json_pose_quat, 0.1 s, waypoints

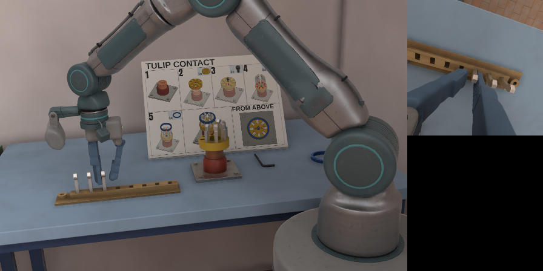R 359 501 45, -1 -1 -100, 1 100 -1, 17. Camera -712 408 491, 94 -14 -32, -16 -99 -4
{"arm": {"position": [0.359, 0.501, 0.045], "rotation": [0.004, -0.007, -1.000, 0.003], "gripper": 0.017}}

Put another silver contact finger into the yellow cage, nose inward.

{"arm": {"rotation": [0.003, -0.004, -1.000, 0.001], "gripper": 0.000}}
